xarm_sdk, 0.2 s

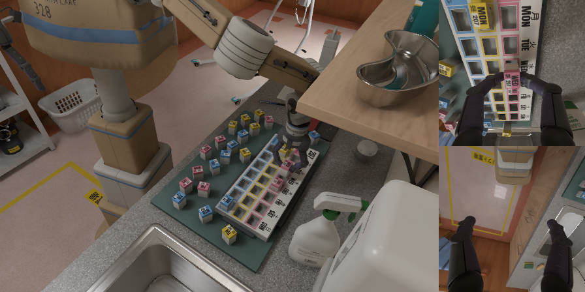R 284 -13 1274, 0 0 -100, 0 100 0, 126, tips 0 -74 146, 0 74 147. L 65 656 999, -1 -1 -100, 25 97 -1, 21, tips 0 19 146, 0 -18 146. Base. Camera 671 660 1640, -67 -25 -70, -35 94 1
right.set_servo_cartesian([284.2, -13.0, 1274.1, -179.9, -0.1, -180.0])
right.set_gripper_position(850)
right.move_thumb(0.0, -74.4, 146.1)
right.move_index(0.0, 73.6, 146.7)
left.set_servo_cartesian([65.3, 656.4, 999.3, -179.6, -0.3, 165.7])
left.set_gripper_position(140)
left.move_thumb(0.0, 19.5, 145.6)
left.move_index(0.0, -18.0, 146.4)
base.move(0.0, 0.0, 0.0)

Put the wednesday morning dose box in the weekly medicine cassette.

right.set_servo_cartesian([283.8, -12.7, 1274.2, -179.8, 0.0, -180.0])
left.set_servo_cartesian([66.2, 655.7, 994.6, -179.9, -0.2, 165.7])
left.set_gripper_position(43)
left.move_thumb(0.0, 11.0, 142.5)
left.move_index(0.0, -5.0, 141.7)
